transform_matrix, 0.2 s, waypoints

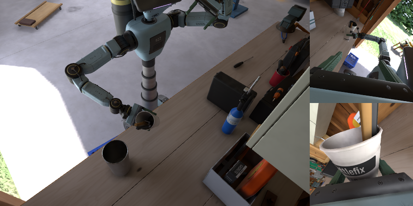R 497 -400 178, 86 47 -22, 28 -78 -56, 78. L 358 38 533, -6 -84 -54, -93 -16 34, 110. Camera 932 -762 1066, -46 41 -79, 66 75 0
right matrix: 0.434 0.283 0.856 0.497 -0.416 -0.780 0.469 -0.400 0.800 -0.559 -0.220 0.178; gripper: 0.078
left matrix: 0.374 -0.926 -0.058 0.358 -0.517 -0.155 -0.842 0.038 0.770 0.345 -0.536 0.533; gripper: 0.110

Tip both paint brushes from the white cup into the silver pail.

right matrix: 0.457 0.264 0.850 0.491 -0.488 -0.724 0.487 -0.414 0.744 -0.637 -0.202 0.187; gripper: 0.073
left matrix: 0.373 -0.926 -0.058 0.358 -0.517 -0.156 -0.842 0.038 0.770 0.344 -0.537 0.533
